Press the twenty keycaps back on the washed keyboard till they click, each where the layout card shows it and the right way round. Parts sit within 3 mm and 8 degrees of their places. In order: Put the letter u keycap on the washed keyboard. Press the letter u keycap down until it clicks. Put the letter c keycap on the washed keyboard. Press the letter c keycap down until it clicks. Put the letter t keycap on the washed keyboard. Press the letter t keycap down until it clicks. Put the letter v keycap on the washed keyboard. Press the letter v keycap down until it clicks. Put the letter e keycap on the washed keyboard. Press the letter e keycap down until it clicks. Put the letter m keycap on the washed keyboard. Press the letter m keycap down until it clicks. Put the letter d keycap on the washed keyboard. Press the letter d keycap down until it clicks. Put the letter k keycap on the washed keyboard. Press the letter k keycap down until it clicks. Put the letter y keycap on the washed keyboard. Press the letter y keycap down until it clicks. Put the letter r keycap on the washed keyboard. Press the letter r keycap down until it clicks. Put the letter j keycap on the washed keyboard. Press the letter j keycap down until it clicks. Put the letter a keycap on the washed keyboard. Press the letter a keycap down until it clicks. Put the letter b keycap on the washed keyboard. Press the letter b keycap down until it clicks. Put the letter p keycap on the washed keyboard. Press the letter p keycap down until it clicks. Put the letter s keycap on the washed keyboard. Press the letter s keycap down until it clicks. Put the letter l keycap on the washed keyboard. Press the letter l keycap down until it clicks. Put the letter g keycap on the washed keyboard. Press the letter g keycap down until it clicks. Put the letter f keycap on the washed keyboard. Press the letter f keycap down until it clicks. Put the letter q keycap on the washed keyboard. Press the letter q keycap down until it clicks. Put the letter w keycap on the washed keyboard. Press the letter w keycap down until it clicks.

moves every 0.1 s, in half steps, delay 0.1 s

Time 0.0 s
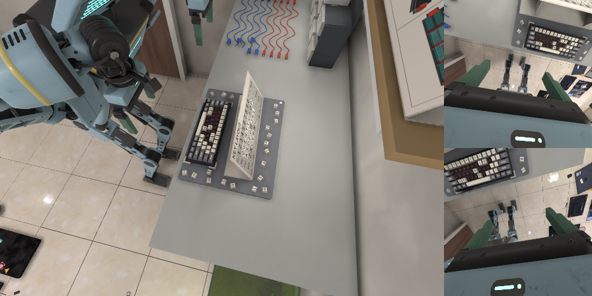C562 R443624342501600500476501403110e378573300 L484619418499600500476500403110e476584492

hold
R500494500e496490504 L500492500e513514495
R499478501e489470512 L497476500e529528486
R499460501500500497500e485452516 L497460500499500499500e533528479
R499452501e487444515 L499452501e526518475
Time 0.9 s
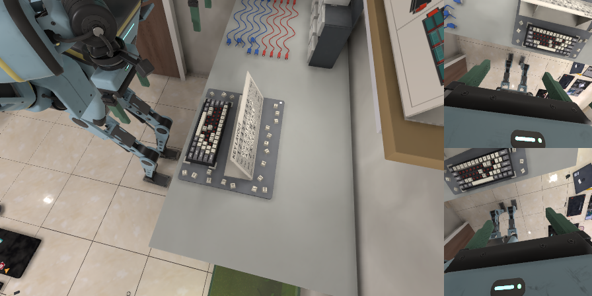C562 R443613342501600500476501403110e375558305 L483607418500600500476500403110e483587486

R500502500
hold
hold
hold
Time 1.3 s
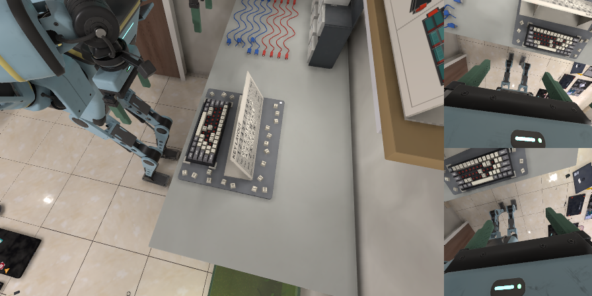C562 R443613342501600500476501403110e375558305 L483608418499600500476500403110e483587486

B501498500
B502495500
B503491500
B504487500
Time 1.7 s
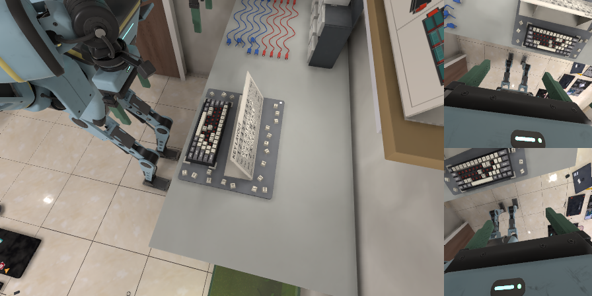C562 R443613341501600500476500403110e376558303 L484608416499600500476500403110e483587484

B505483500
B507480500
B508477500
B509474500
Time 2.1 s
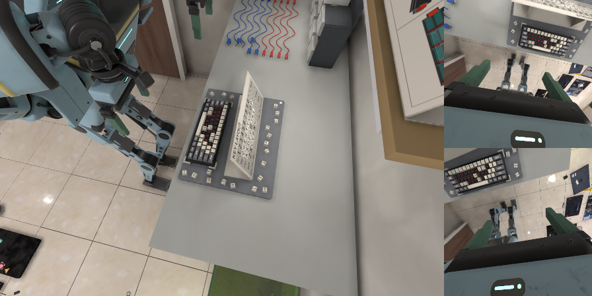C562 R444613332501600500476501403110e376558294 L484608408499600500476500403110e484587476

B510471500
B511468500
B511466500
B512465500
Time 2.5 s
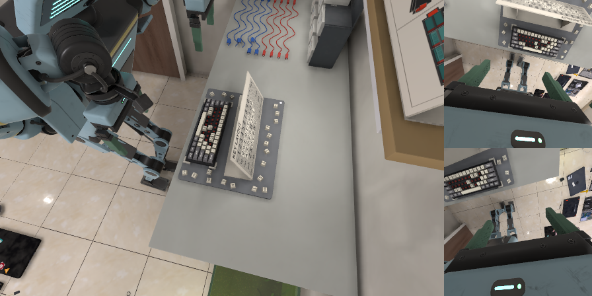C562 R445613318501600500476501403110e377558280 L486608393499600500476500403110e485587461

B513463501
B513462501
B513461500
B513461500
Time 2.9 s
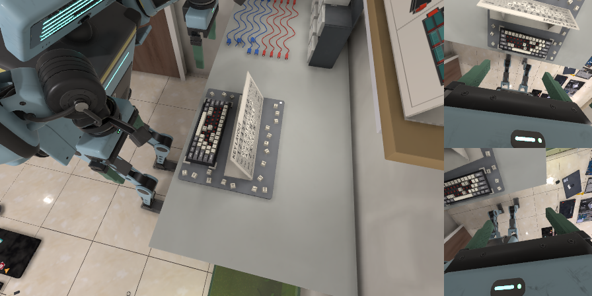C562 R447613301501600500476501403110e379558263 L487608376499600500477500403110e486587444

B513461500
B513461500
B513463500
B513464500
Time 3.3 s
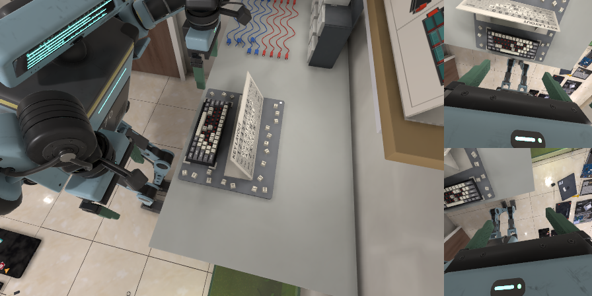C562 R448613283501600500476501403110e381558245 L489608359499600500477500403110e488587427

B512465500
B511467500
B511469500
B510472500
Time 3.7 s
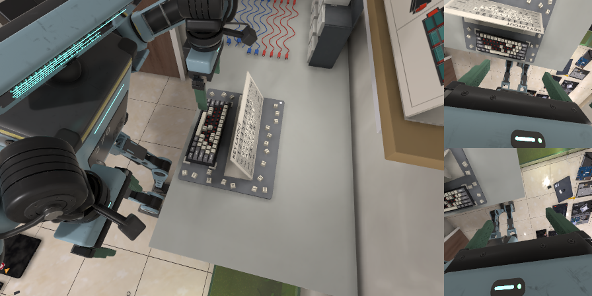C562 R450613268501600500476501403110e382558230 L490608344499600500477500403110e489587412

B509475500
B507478500
B506481500
B505485500
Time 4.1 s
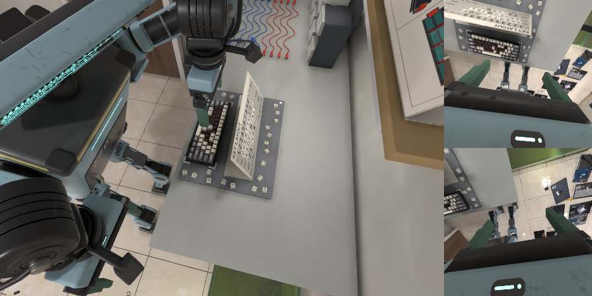C562 R451613257501600500476501403110e383558220 L491608333499600500477500403110e490587402

B504489500
B503493500
hold
hold
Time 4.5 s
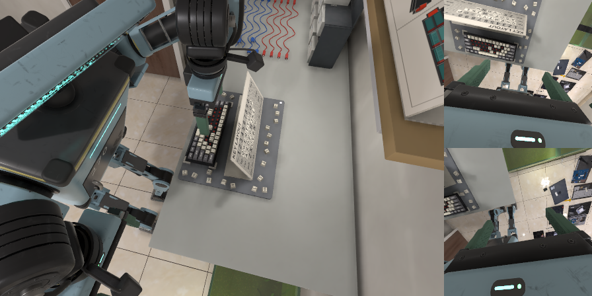C562 R451613254501600500476501403110e383558216 L491608330499600500477500403110e490587398

hold
hold
hold
hold
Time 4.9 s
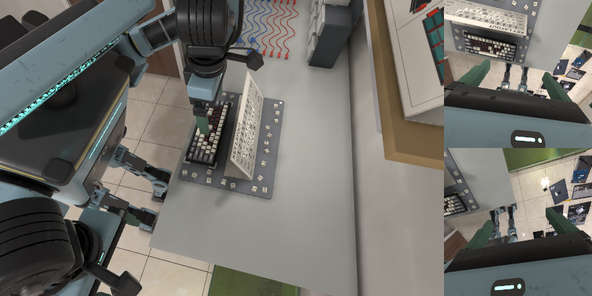C562 R451613254501600500476501403110e383558216 L491608330499600500477500403110e490587398

L507504501
L529514507499500501500
L563532520496500504500
L597554536496498504500e512538538
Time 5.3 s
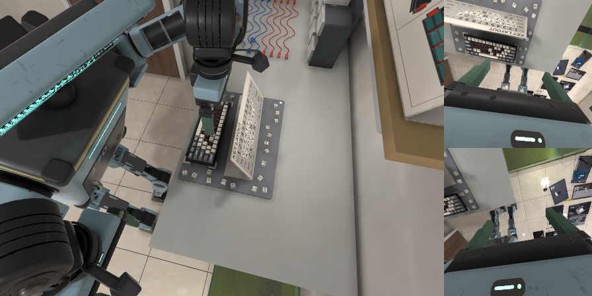C562 R451613254501600500476501403110e383558216 L498611332498600499476499403110e492591400

L620578555497498506500e510546552
L628592573e510552552
L622602589503500503500e507556555
L604598594506500503500e501552550
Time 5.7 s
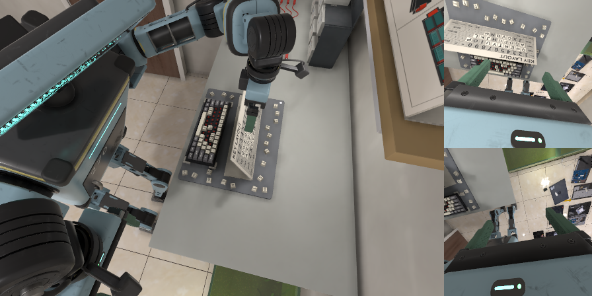C562 R451613254501600500476501403110e383558216 L524630347494600499477497403110e493601411

L576580580e499538540
L544550553503500500500
L518520525
hold
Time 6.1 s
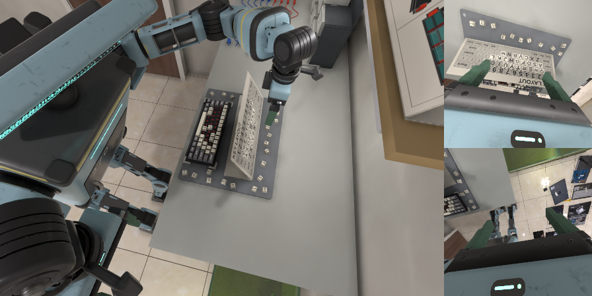C562 R451613254501600500476501403110e383559216 L534642359493600501477499403110e493607417

L500500500501500499500
hold
hold
L492494509501494499500e495490512
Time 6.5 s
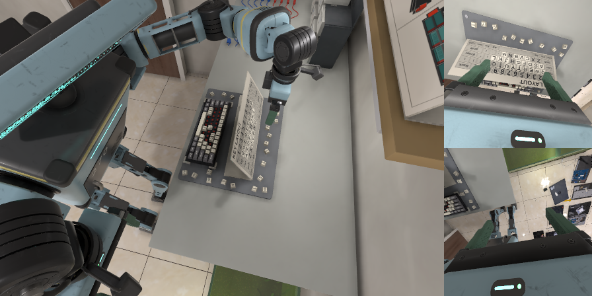C562 R451613254501600500476501403110e383559216 L534642359493600501477500403110e493607417

L480490519503488497500e487478529
L458496546500480494500e472472569
L434514572498472493460e454490601
L421528590498466493460e442508617
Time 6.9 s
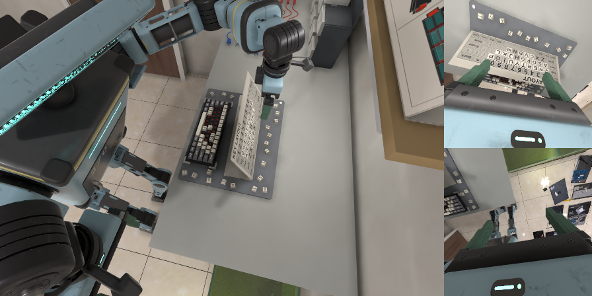C562 R451613254501600500476501403110e383558216 L526642368497600501492501400110e487603431

L417540595500466494460e435522614
L418544596500464494460
L421550593500464492460
L422558594501464493460
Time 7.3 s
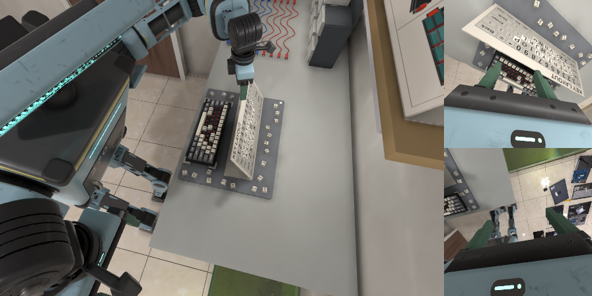C562 R451613254501600501476501403110e383558216 L508651388503600501518501402053e471609455

L426560590503466494473
L431568588503464494500
L435576587504464493500
L444582579504466493500
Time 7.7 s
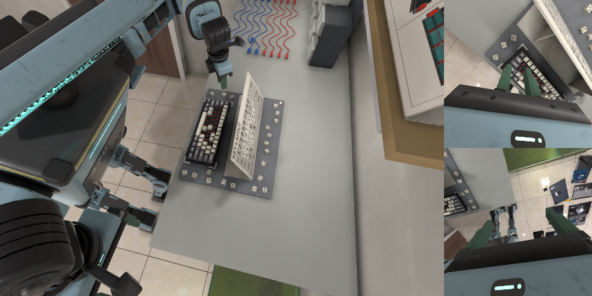C562 R451613254501600501476501403110e383558216 L493666407508600505543501410026e449618470

L456584566503470494500
L472572545503476497500
L487558526503482497500
L496538513503490497500
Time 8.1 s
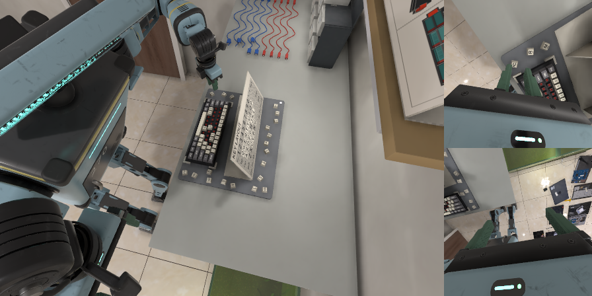C562 R451613254501600500476501403110e383558216 L486681418510599508559500420026e436621475

L500522506501496499500
L501508501500498500500
hold
hold
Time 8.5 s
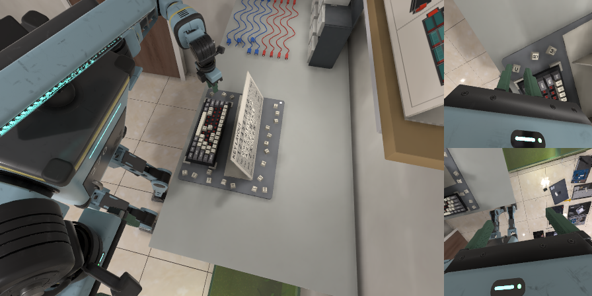C562 R451613254501600500476501403110e383558216 L486684418511599509561501421026e436621475

L500508500500502500500
L499518501
L500522503500502500500
L501522501
L501518501
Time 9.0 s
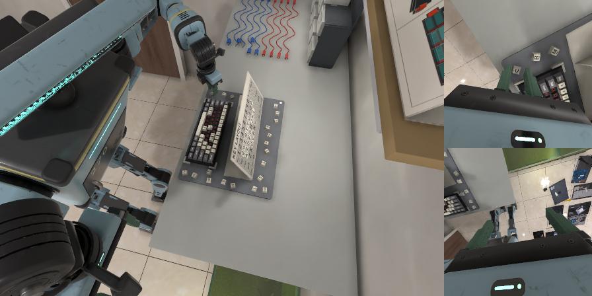C562 R451613254501600500476501403110e383558216 L486688419511599509560501420026e436622475

L501514501
L500508500
L500504500499500499483
hold
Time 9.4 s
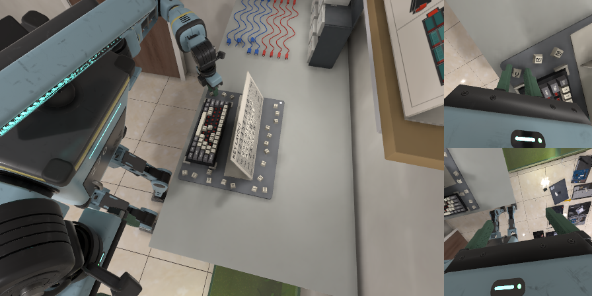C562 R451613254501600500476501403110e383558216 L486690419511599509560501420026e436622475

L500500500500500500500
L500500500
hold
hold
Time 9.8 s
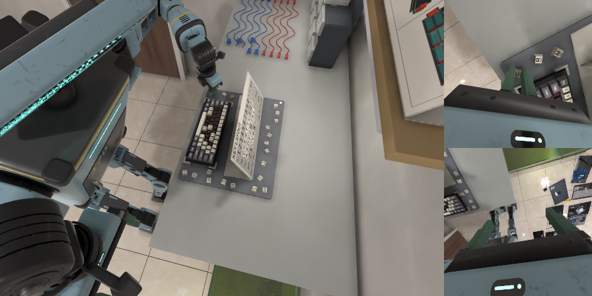C562 R451613254501600500476501403110e383558216 L486691419511599508560500420014e436622475

L500492500
L497480497500502500500
L497462486500510500500
L497450470500522500500
L504448436500538500500
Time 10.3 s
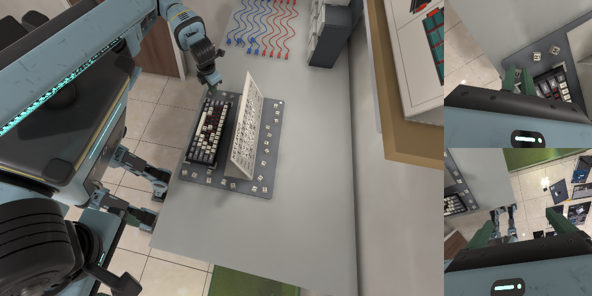C562 R451613254501600500476501403110e383558216 L486685417512599508556500417014e437621475

L508454402500552500500
L510468382500556500500e615484448
L513480376500556500500e621476432
L511492378500552500500
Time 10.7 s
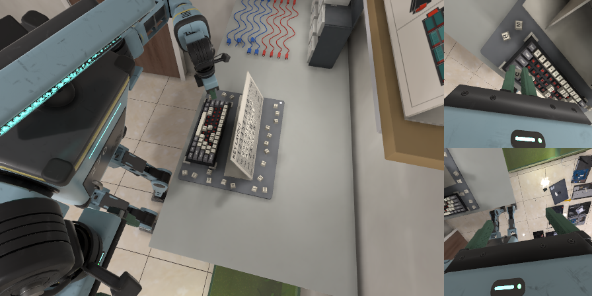C562 R451613254501600500476500403110e383558216 L488676396514599503522500402014e459618465

L509502381500548500500
L507506401500540500500
L506510425499532501500
L505514450497522500500
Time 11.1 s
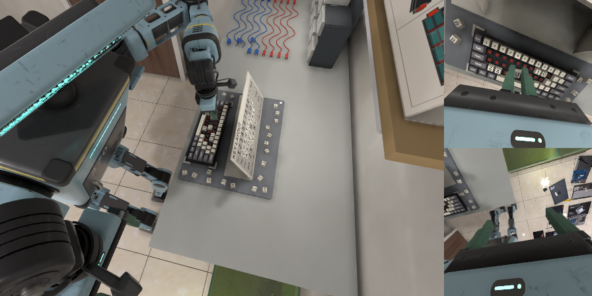C562 R451613254501600500476501403110e383558216 L490677373514599499488501401014e478617448

L503514470499516499500
L499512486500510500500
L500510494500504500500
hold
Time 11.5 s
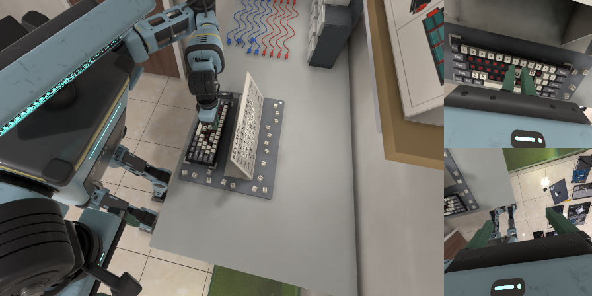C562 R451613254501600500476501403110e383558216 L490679367513599497478500402014e480618445

L500502500
hold
hold
L500508500e500496503
L499514499
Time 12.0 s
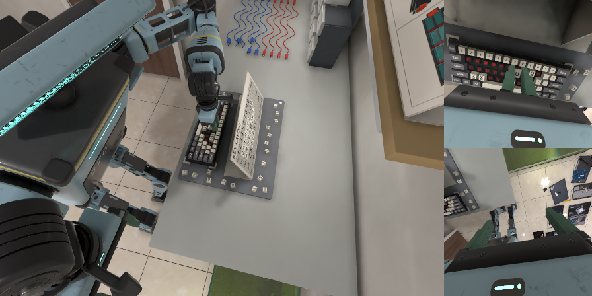C562 R451613254501600500476501403110e383558216 L490680367514599497478500402014e480618445

L499518499
L500518500
L500516500
L500512500
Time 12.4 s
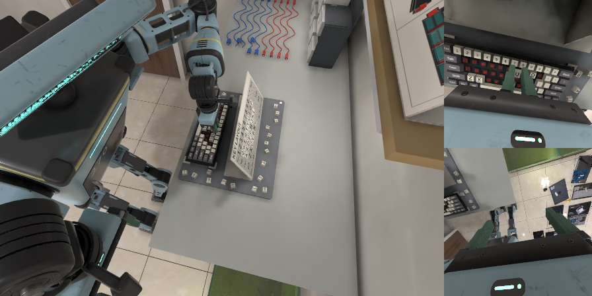C562 R451613254501600500476501403110e383558216 L490684367513599497478500402014e481620444

hold
L500504500500500500510
L500502500500500500507
hold
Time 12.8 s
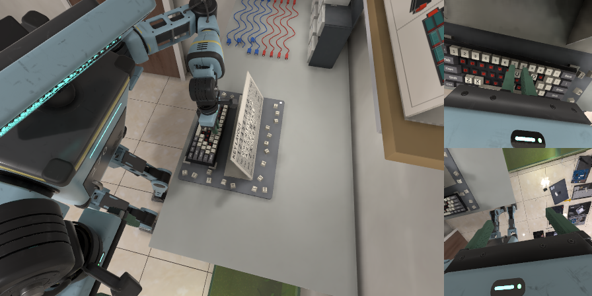C562 R451613254501600500476501403110e383558216 L490685367514599497478500402024e481620444

hold
L500498500
L500492500
L500488500
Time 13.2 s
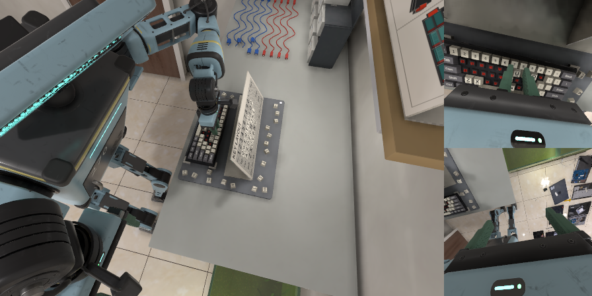C562 R451613254501600500476501403110e383558216 L490685367514599497478500402021e481620444

L500490500
hold
L500500500
hold
L500500500500502500479
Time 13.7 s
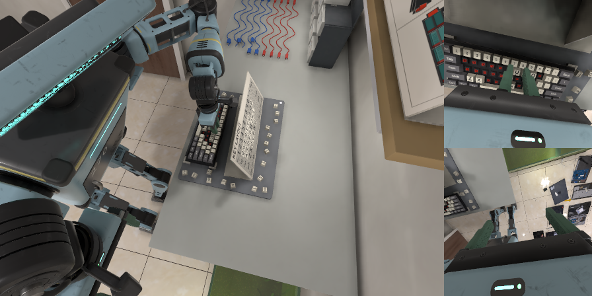C562 R451613254501600500476501403110e383558216 L490683367514599497478500402021e481620444

L500500500
L500500500500500500500
hold
L500502500
